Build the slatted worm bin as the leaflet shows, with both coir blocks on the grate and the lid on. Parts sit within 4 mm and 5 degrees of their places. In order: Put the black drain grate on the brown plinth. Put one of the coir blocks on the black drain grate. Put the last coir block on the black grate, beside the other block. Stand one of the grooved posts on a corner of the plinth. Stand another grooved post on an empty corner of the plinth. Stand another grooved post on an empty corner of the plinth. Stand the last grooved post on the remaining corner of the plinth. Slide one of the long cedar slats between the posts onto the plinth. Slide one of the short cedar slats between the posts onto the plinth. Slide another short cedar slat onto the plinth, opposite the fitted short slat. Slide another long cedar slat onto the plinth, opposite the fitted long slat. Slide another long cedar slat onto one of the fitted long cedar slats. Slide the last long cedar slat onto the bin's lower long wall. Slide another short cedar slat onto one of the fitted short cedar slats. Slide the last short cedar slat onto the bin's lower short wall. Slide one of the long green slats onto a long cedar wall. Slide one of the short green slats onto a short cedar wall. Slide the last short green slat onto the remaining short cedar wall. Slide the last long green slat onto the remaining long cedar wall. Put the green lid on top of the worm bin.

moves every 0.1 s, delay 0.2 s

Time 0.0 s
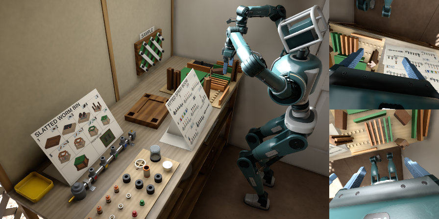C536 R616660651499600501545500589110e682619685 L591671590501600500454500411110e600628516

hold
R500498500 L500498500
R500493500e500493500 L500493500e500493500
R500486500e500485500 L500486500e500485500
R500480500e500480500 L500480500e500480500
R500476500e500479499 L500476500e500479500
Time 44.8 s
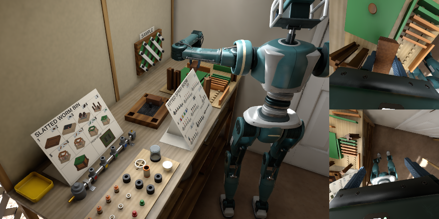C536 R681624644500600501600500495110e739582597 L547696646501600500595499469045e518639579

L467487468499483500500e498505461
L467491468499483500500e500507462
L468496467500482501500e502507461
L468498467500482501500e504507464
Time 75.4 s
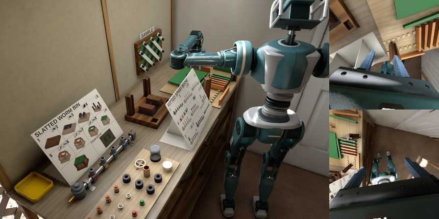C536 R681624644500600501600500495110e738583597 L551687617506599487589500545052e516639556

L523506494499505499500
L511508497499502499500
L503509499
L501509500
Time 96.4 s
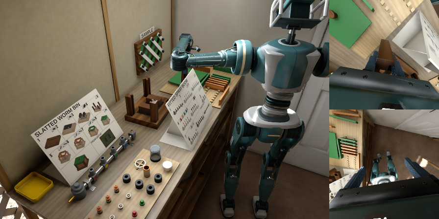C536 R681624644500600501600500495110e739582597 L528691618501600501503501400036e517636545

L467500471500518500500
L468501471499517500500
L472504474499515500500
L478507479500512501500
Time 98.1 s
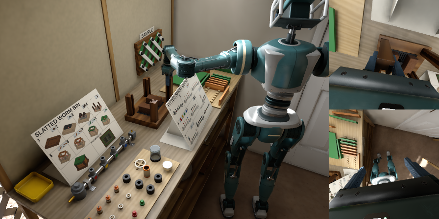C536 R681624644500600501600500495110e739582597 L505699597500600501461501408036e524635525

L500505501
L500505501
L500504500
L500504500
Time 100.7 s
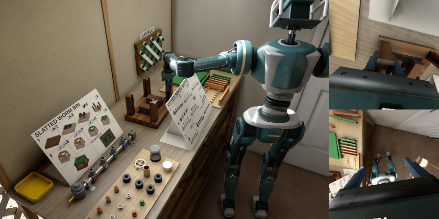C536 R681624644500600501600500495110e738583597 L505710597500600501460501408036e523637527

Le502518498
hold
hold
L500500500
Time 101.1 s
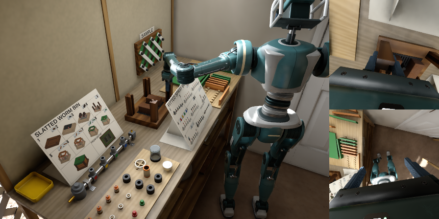C536 R681624644500600501600500495110e739582597 L505710597500600501460501408036e524644525

hold
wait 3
L500500500500500500512
hold
hold
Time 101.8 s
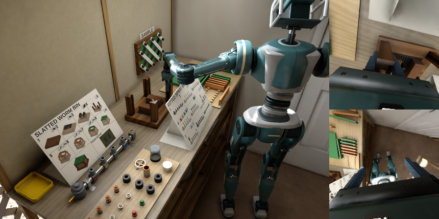C536 R681624644500600501600500495110e739582597 L505710597500600501460501408036e524645525

hold
L500496500
L500487500
L501477500
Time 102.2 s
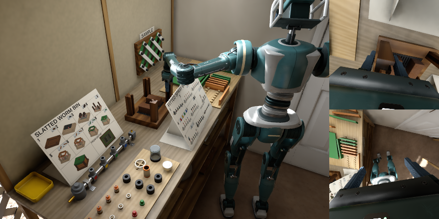C536 R681624644500600501600500495110e739582597 L505710597500600501460501408048e524645525

L501468500e501500498
L503468503500499500500
L506477509500496500500
L514487518500492500500
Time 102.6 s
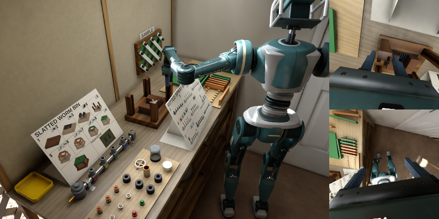C536 R681624644500600501600500495110e738582597 L505698597500600501460501408048e525644524

L523493528500488500500
L530496535500484500472
L533498536500482499500e488498535
L535498533500482499500e491501534
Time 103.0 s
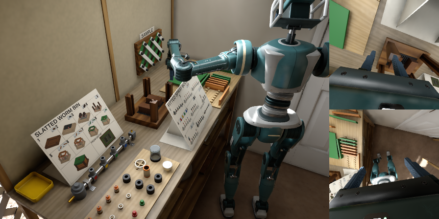C536 R681624644500600501600500495110e739582597 L513693607500600501474501404047e522643530

L536498529500482500500
L536498527500482500500
L537501523500483500500
L538502522501483500500
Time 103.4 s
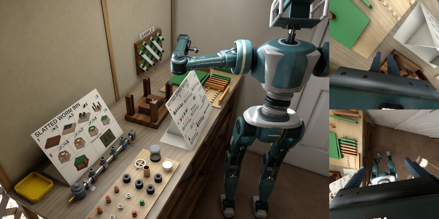C536 R680624644500600501600500495110e739582597 L528692621500600500501500400020e517642545

L538506519501482500500
L540510515500482499500
L541514512500482499500
L541517510500482500500
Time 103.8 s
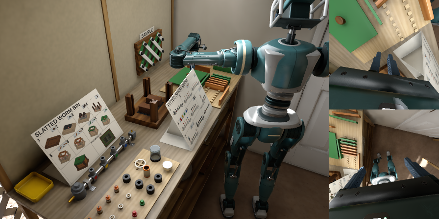C536 R681624644500600501600500495110e739582597 L545694630500600500527500404020e516640559

L542517508500482500500
L543517504500482499500
L544517501501482499500
L545517499501482500500
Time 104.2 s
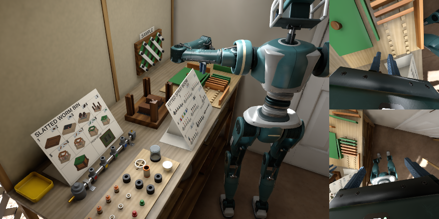C536 R681624644500600501600500495110e739582597 L563701634500600499552499414020e517639573

L547517496500482500500e513502539
L547517493500482500500
L547516491500482500500
L544517489500483499500
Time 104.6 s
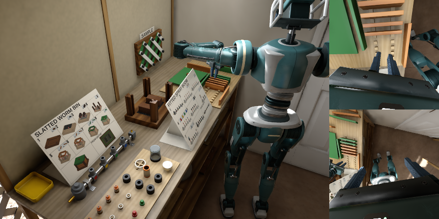C536 R681624644500600501600500495110e739582597 L583709633500600499573500431020e521641589

L540518489500485499500
L531518490500489499500
L517515494500494500500
L507512497500497500500
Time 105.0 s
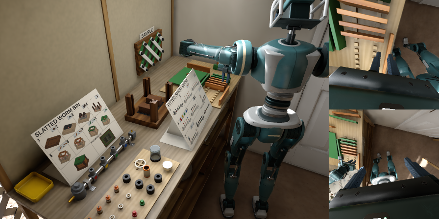C536 R681624644500600501600500495110e738582597 L601716628500600499587499450020e530645605

L502510499
L500510500
L500509500
L500507500
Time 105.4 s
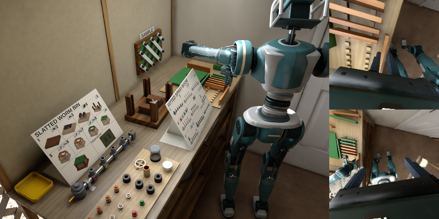C536 R681624644500600501600500495110e738582597 L604722627500600499589499454020e534648609

L500504500
hold
hold
L500505501
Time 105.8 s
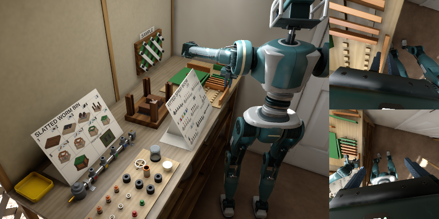C536 R681624644500600501600500495110e738582597 L605724627500600499589499454020e534650609

L499510501
L499514500e502502502
L500517500
L500516500
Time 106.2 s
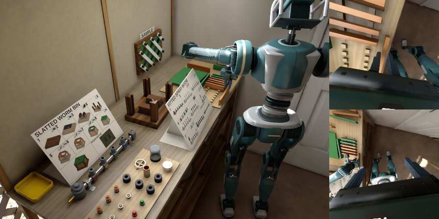C536 R681624644500600501600500495110e738582597 L604727627500600499589499454020e534651609

L500514499
L500510500
L500506501
hold
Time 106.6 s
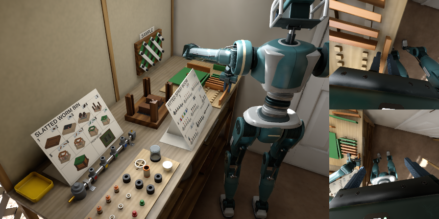C536 R681624644500600501600500495110e738582597 L604734627500600499589499454020e536653610

L500501500
L500500499501500500480
hold
L500500500500500500500
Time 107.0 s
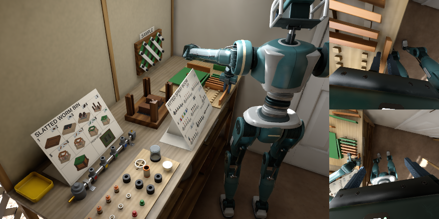C536 R681624644500600501600500495110e739582597 L604735627500600499589499454020e536654611

hold
hold
hold
L500490500
L500480500
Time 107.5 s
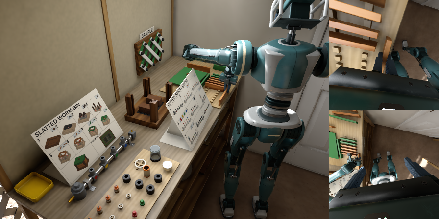C536 R681624644500600501600500495110e739582597 L604735627501600500589499454011e536654610

L497472502
L493470505
L484474512
L474481518
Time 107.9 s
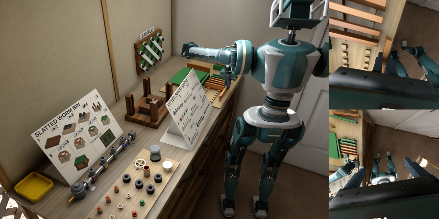C536 R681624644500600501600500495110e739582597 L603726628501600500589499454011e534651609

L465486523
L459489526500499500500
L457490526
L456489524
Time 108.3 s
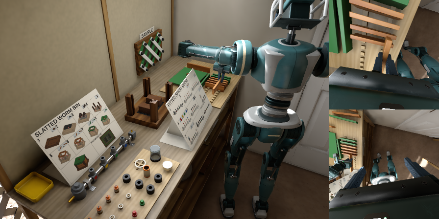C536 R681624644500600501600500495110e739582597 L591718636501600499589499454011e528645602

L455489521e491491483
L454489520500499501500
L454489518
L453488515500499500500
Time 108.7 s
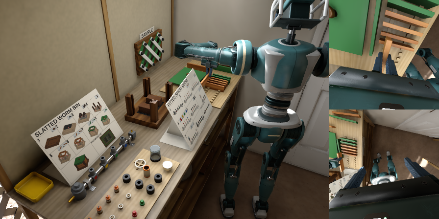C536 R681624644500600501600500495110e739582597 L571713646501600500589499455011e523642592

L452487512
L452487509
L451487506500499501500
L451487503
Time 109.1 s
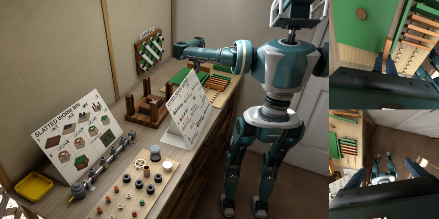C536 R681624644500600501600500495110e739582597 L551708652501600500590499456011e520640586

L451487499
L451487495501499500500
L453487490
L454487487500499501500
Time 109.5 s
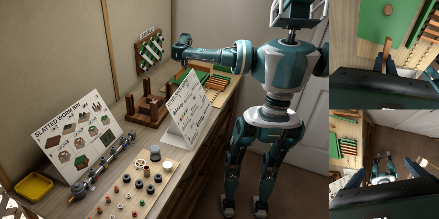C536 R681624644500600501600500495110e739582597 L529702653501600500590499456011e518640580

L455487484
L455487480
L457487476500499500500
L459487473
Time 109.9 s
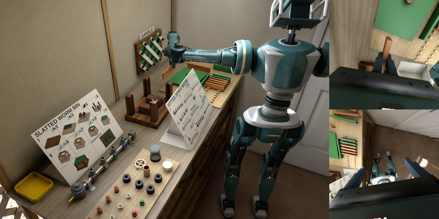C536 R681624644500600501600500495110e739582597 L508696647501600501591500457011e517639572

L461488471
L462489469499499501500
L463489466e499504482
Re499502499 L465489465500499500500e500506482
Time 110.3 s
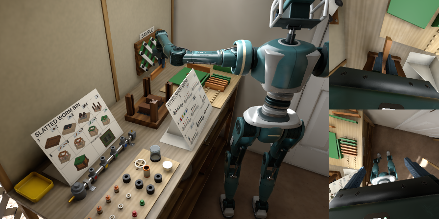C536 R681624644500600501600500495110e739582597 L491691634501600501591500458011e516639564

L466490463
L468491461
L470491460
L472492460499499501500
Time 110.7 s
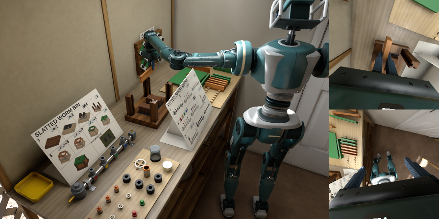C536 R680624644500600501600500495110e738583596 L475686619501600501591500459011e516640556

Re500499500 L477497466e501503489
L482501473500499500500
L489505485
L495507493
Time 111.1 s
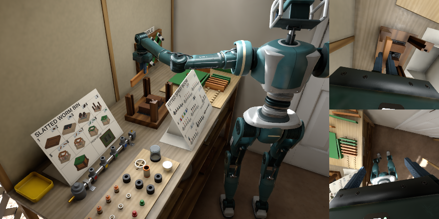C536 R681624643500600501600500495110e738583596 L464684603500600501592500460011e516641550

L499508498
L500509499
L500509500
L500508500
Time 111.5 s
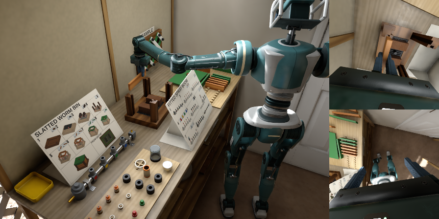C536 R681624644500600501600500495110e738583596 L462687599500600501592500461011e517641548

L500505501
L500503501
hold
hold
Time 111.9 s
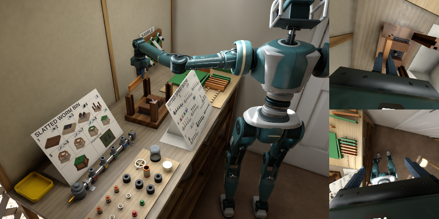C536 R681624644500600501600500495110e738583596 L462690599500600501592500461011e517642548

hold
L500504500
L500509500
L500510500
L500508500
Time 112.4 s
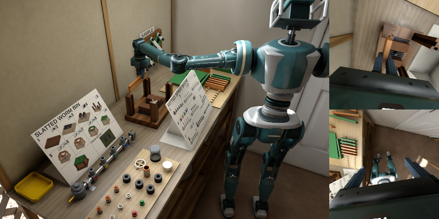C536 R681624644500600501600500495110e738583596 L462691600500600501592500461011e517642548

L500510500
L500513499
L500518499
L500524500
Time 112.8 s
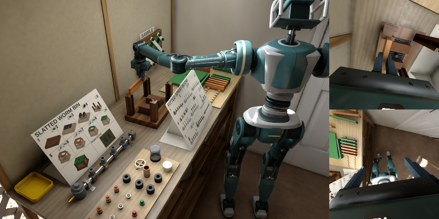C536 R681624644500600501600500495110e738583596 L462695600501600501592500461011e517642548

L500531500e500506503
L500536500
L500538500
L500537500
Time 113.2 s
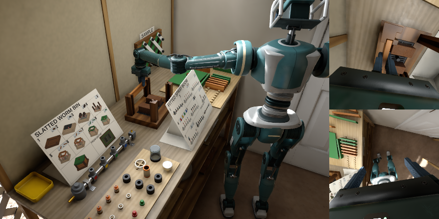C536 R681624644500600501600500495110e738582596 L462706599501600501592500461011e517643548

L500531500
L500524500
L500516500
L500510500
